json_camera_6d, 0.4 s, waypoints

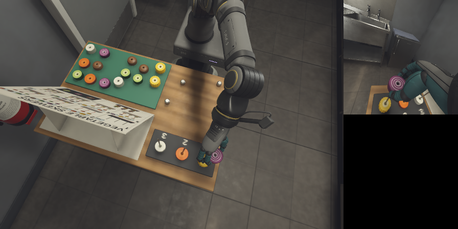R 119 113 488, 23 60 77, -78 58 -22, 39, tips 13 12 104, 17 64 105, 3 64 105. Base. Camera 690, 1 -34 -94
{"arm": {"position": [0.119, 0.113, 0.488], "rotation": [0.581, 0.547, -0.602, -0.781, 0.582, -0.225], "gripper": 0.039, "thumb": [0.013, 0.012, 0.104], "index": [0.017, 0.064, 0.105], "middle": [0.003, 0.064, 0.105]}, "base": [0.000, 0.000, 0.000]}

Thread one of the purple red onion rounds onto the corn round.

{"arm": {"position": [0.120, 0.126, 0.521], "rotation": [0.581, 0.546, -0.603, -0.781, 0.582, -0.226], "gripper": 0.024, "thumb": [0.014, 0.027, 0.102], "index": [0.017, 0.055, 0.104], "middle": [0.003, 0.058, 0.104]}, "base": [0.000, 0.000, 0.000]}
